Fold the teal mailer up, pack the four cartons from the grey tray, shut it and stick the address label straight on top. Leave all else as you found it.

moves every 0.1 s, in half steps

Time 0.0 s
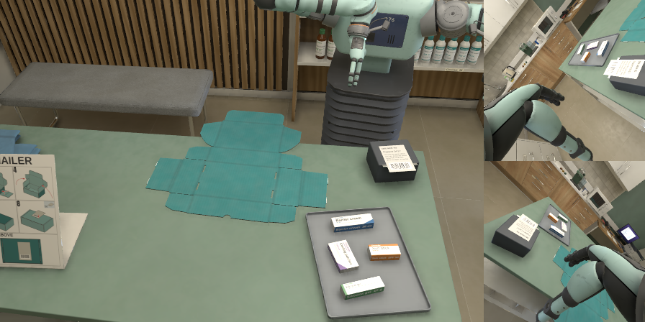C543 R578690545500600500470500405081t513490603i518589604m503590605e512640584 L660682508500600500530500595081t513510603i518411604m503411605e730661562

R498498504 L500496503
B501497501
R499496501 B503490502
B505480505
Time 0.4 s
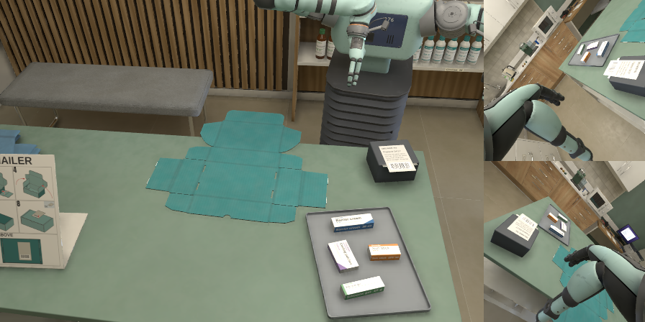C543 R576690545499600500470500405081t513490603i518589604m503590605e510640584 L659682508499600500529500596081t513510603i518411604m503411605e728661562

B508470507
B511462509
B514454511
B515447513
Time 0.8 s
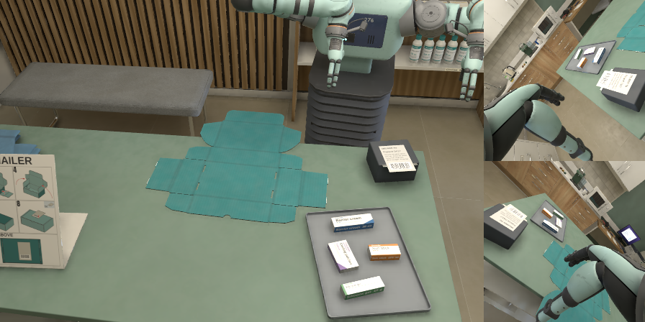C543 R559690544500600500473500404081t513490603i518589604m503590605e494640582 L642682510500600500527500596081t513510603i518411604m503411605e713662565

L499498501 B517442515
B518439515
B518437515
B518436515
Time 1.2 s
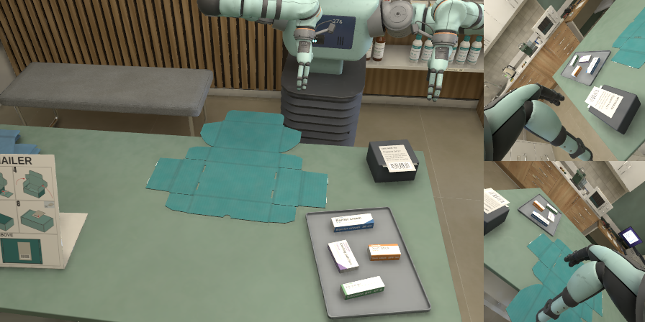C543 R535690542500600500478500403081t513490603i518589604m503590605e470640576 L620682512500600500522500598081t513510603i518411604m503411605e689661570

B518437515
B517441515
B516445514
B514451512
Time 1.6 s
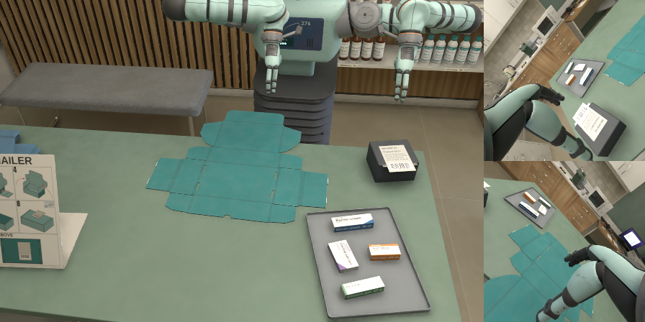C543 R513690539500600500482500402081t513490603i518589604m503590605e446640570 L598682513500600500518500598081t513510603i518411604m503411605e665661574

B512458510
B509467508
B507476506
B504486503
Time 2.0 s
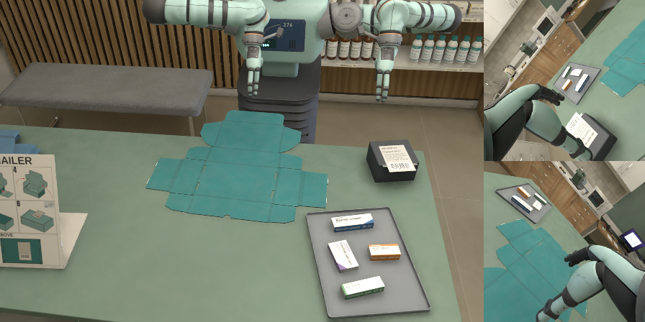C543 R501690537500600500484500401081t513490603i518589604m503590605e432640566 L587681513500600500515500599081t513510603i518411604m503411605e651661576

hold
hold
hold
R500498503
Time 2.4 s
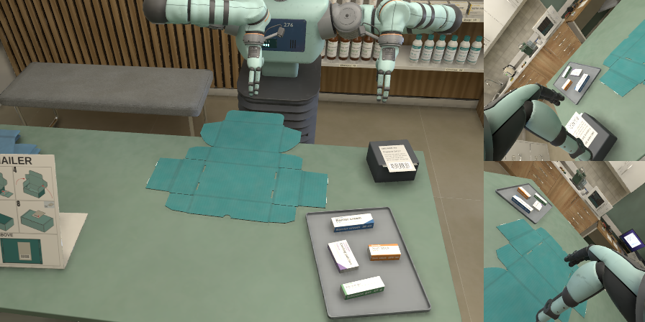C543 R502690537500600500484500401081t513490603i518589604m503590605e430640566 L588682513500600500515500599081t513510603i518411604m503411605e649661576

hold
hold
hold
hold
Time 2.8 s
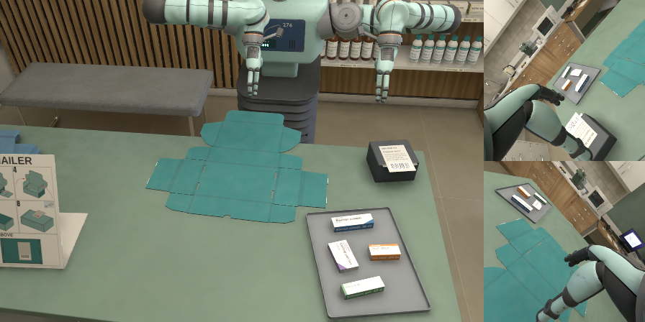C543 R501690537500600500484500401081t513490603i518589604m503590605e430640566 L587682512500600500516500599081t513510603i518411604m503411605e649661576

hold
R500498503501500499500
R503502506505502493500
R509506513509504486500e493510498
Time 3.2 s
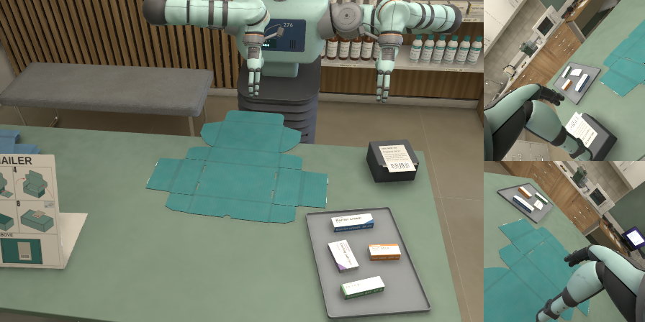C543 R502691538504600503483503401081t513490603i518589604m503590605e430641566 L588682513500600500515500599081t513510603i518411604m503411605e649661576

R520510519514506476500e493512498
R529512525521510467500e487520498
R538512533531514457500e485526498
R548508540539518448500e482536498
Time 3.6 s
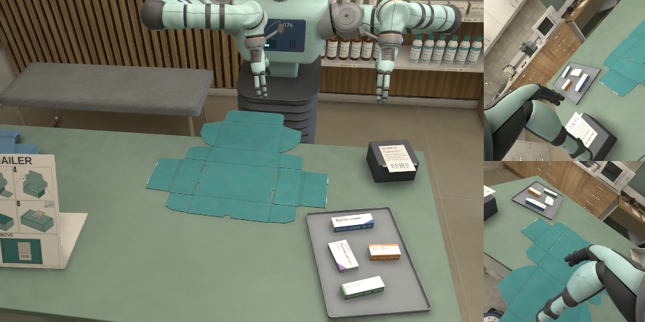C543 R509694543526595517479523405081t513490603i518589604m503590605e428644565 L588682513500600500515500599081t513510603i518411604m503411605e649661576

R555498548548526440500e479540498
R560484551559532434500e476548498
R562464549571540426500e474552502
R561442542584548423500e472556504
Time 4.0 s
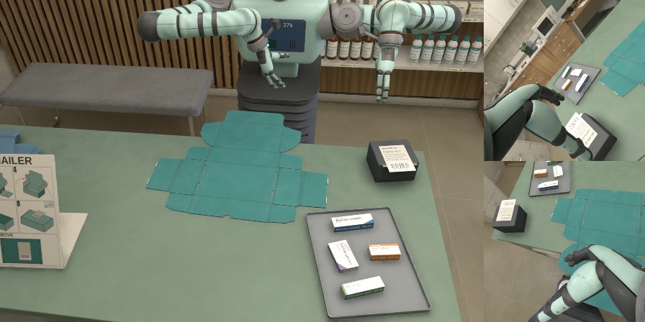C543 R526688555578549539484576437081t513490603i518589604m503590605e424653565 L588682513500600500516500599081t513510603i518411604m503411605e649661576

R553418528598554421500e471560507
R539398507611560420500e470560512
R519386480624560419500e468564516
R492380450634558418500e467570520
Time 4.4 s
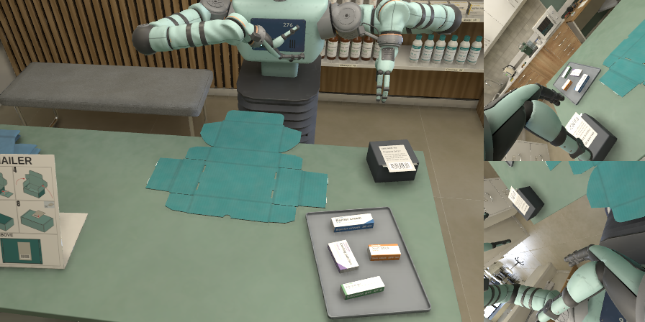C543 R534663552596471504528594518081t513490603i518589604m503590605e418665567 L588682513500600500516500599081t513510603i518411604m503411605e649661576

R464388419639556415500e468568524
R435408394641554414500
R407436376639552412500
R384474371635552411500
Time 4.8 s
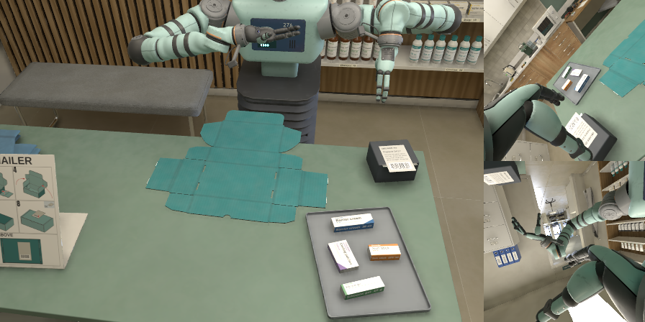C543 R517645525553460425583508555081t513490603i518589604m503590605e411677573 L587682513500600500516500599081t513510603i518411604m503411605e649661576

R365518371631552412500
R352556384625554415500
R345584406614558420500e478554542
R346602433601560429500
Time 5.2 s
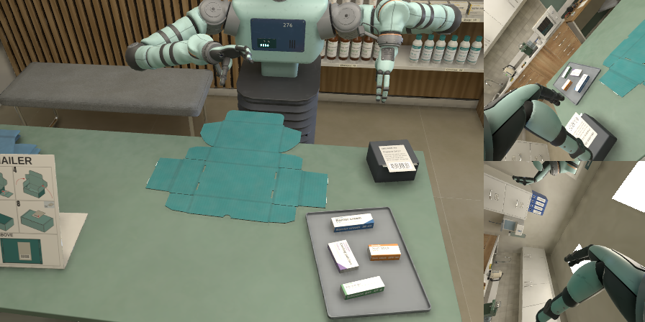C543 R484661501510526404571431489081t513490603i518589604m503590605e405687582 L587682513500600500516500599081t513510603i518411604m503411605e649661576

R352612460590562436500
R363612487580560445500e486532540
R376608511570558455500e487526539
R394600527562554462500e487520533
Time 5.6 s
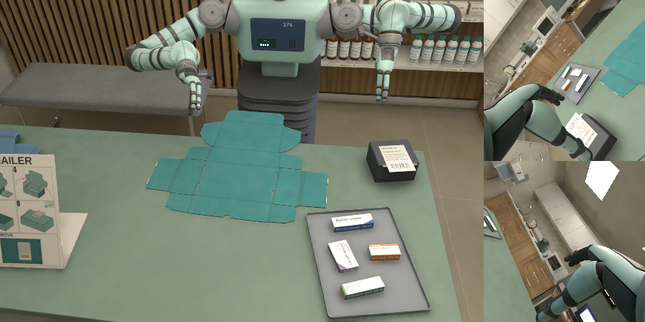C543 R454687499494575434524436427081t513490603i518589604m503590605e400694592 L587682513500600500516500599081t513510603i518411604m503411605e649661576

R411588536555548468500e490516528
R426574541548542478500e492512524
R440560541539536483500e493506522
R453546538532528487500e495506518
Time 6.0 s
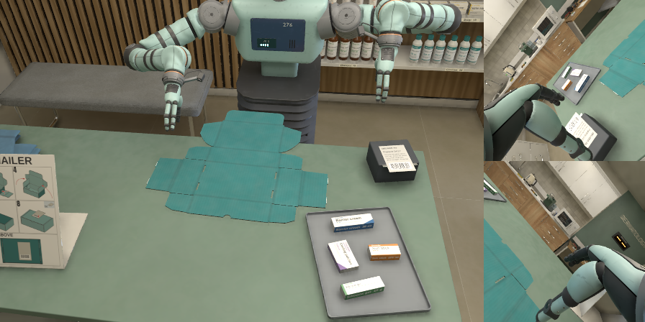C543 R439704509494593463490463408081t513490603i518589604m503590605e398697599 L587682513500600500515500599081t513510603i518411604m503411605e649661576

R466530531523520492500e497504511
R478520523514514495500e498504504
R490508512509508498500
hold
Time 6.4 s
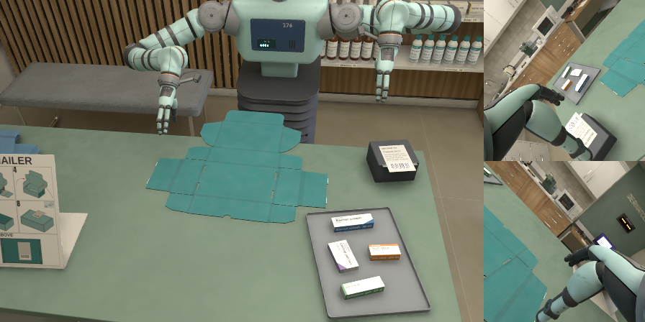C543 R435708513495596473481473406081t513490603i518589604m503590605e397698601 L587682513500600500515500599081t513510603i518411604m503411605e649662576

hold
hold
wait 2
R500496503
R498494504
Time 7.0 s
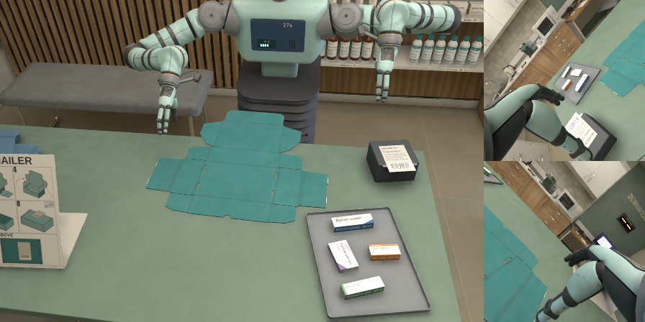C543 R435708513495596473481473406081t513490603i518589604m503590605e397697601 L587682513500600500515500599081t513510603i518411604m503411605e649661576

hold
hold
R500510503 L477514478493502501500
R500524503 L454534450486504502500
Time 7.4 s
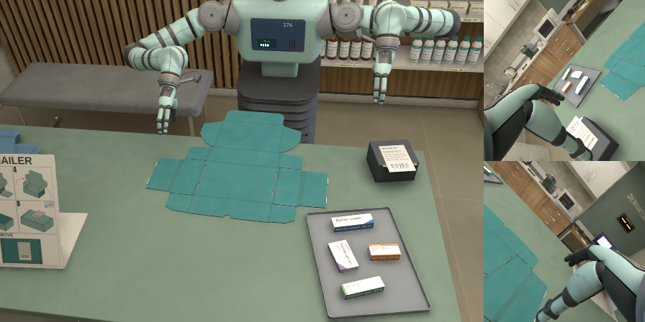C543 R435709513495596473481473406081t513490603i518589604m503590605e397697602 L584684509499600497517503599081t513510603i518411604m503410605e648664573

R500538500 L439548431481504503500
R500544500 L430552424479504506500
R500550503497498500500 L427554423476506506500
R501552504 L427554423476506506500
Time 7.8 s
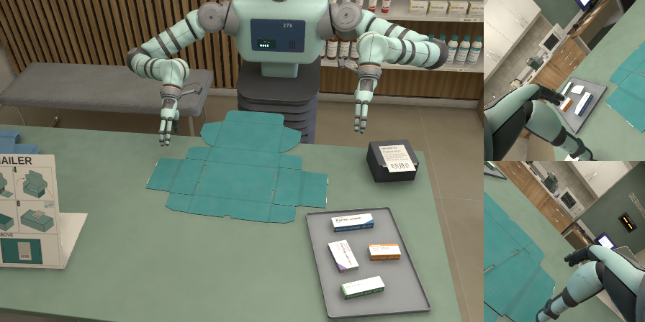C543 R435720513495596472482472406081t513490603i518589604m503590605e398703605 L569696491495598482520518596081t513510603i518411604m503410605e639681558

R503552506 L427556423476506506500
R501552504 L427556421476506506500
R501546501 L427556421474506507500
R503540500 L428556422473506506500
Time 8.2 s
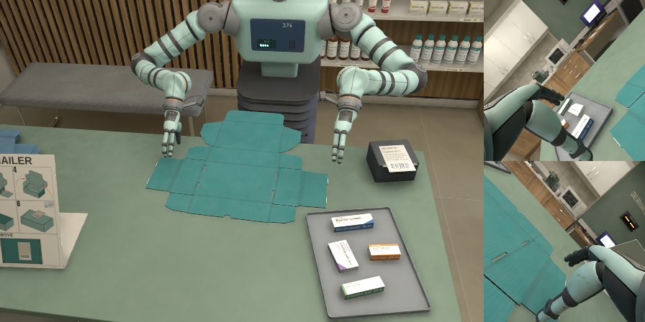C543 R436732513495596472482472406081t513490603i518589604m503590605e400710608 L553709473490594467523535591081t513510603i518411604m503410605e624697549

R501534501499498501500 L428558422474504505500
R501528501 L428558422476504506500
R501526501 L427556421474506507500
R503522500 L431556425476506506500
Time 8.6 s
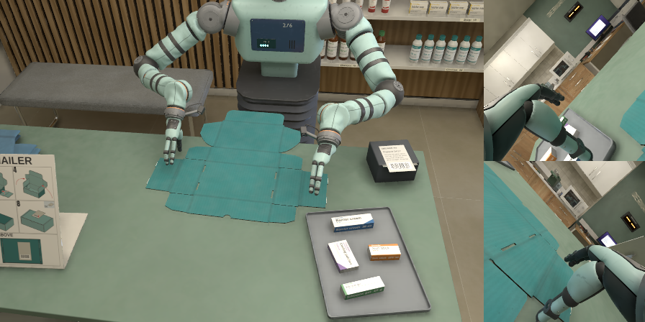C543 R436739513495596472483471406081t513490603i518589604m503590605e402714610 L537721454485586452524550583081t513510603i518411604m503410605e606707544

R503516500 L446564444480504505500
R501510501 L463568466486504502500
R503506503 L482560487
R503506503 L497546500
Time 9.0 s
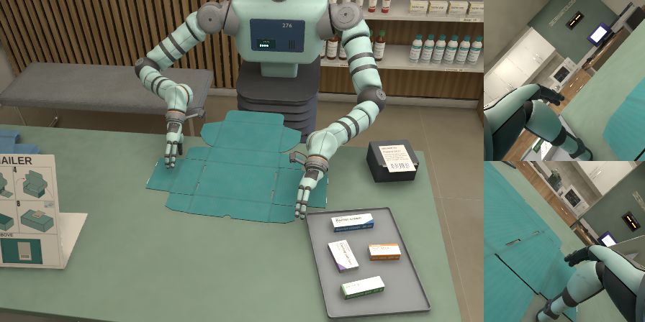C543 R436742512495596472483471406081t513489603i518589604m503590605e403715610 L529735447483582446526557578081t513510603i518411604m503410605e594713544

R501506504 L503534503
R500508503 L501524504499500501500
L500512503
hold
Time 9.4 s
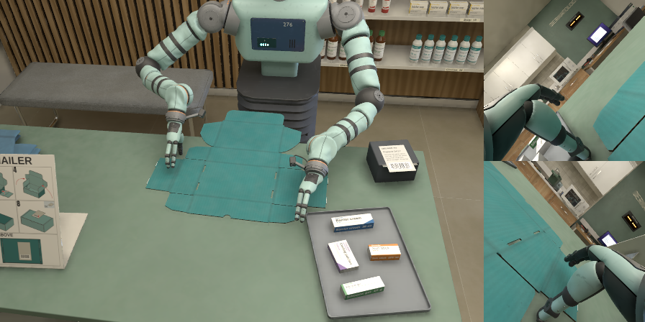C543 R436742513495596472483471406081t513492604i518589604m503590605e403715610 L530738448482582446525557578081t511508604i518411604m503410605e592715545

Rt500497499
Lt502504499
R501508499t500497499 Lt503504499
R505504493496500501500t500497499 L497506500497500500500t503505499
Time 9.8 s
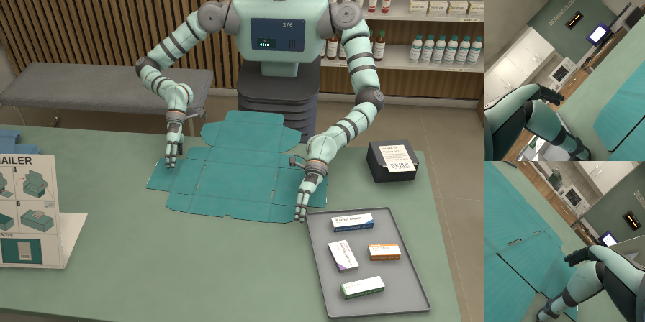C543 R436742513495596472483472406081t512490603i518589604m503590605e403715610 L529738448482582446526557578081t511508604i518411604m503410605e592715545

R508500488493498501500t501496499 L493502507
R512498484 L488502514499502501500t504506498
R513498482493498501500 L489502518t506507498
R504498483t504503501 L498502524500502500500e511504506
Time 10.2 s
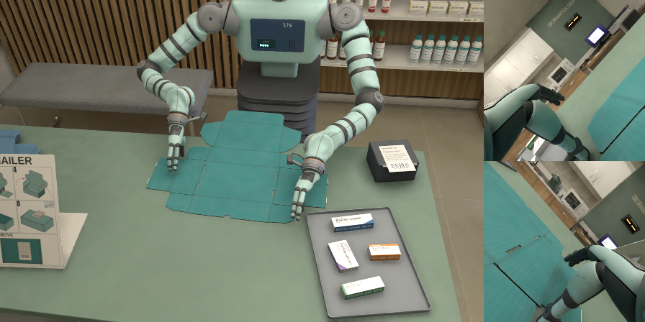C543 R438742509495595469485469406081t511484601i518589604m503590605e404717607 L527738450482583447527556578081t511508604i518411604m503410605e593716545

R492498483493502501500t504505502 L506502530503500500500t506507498
R480496475493506501500t503507503 L514504539507500499500t505508497
R473496468491508502500t502507503 L519506547509500498500
R468496456489508502500t502507503 L519506562510500496500t501508497
